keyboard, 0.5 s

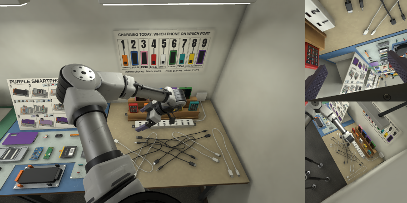R -58 558 453, -70 71 9, -12 1 -99, 110. Base. Head -3 44. Camera 724, 0 69 72, 100 0 0

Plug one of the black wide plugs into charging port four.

> a1 f93 w1 x60
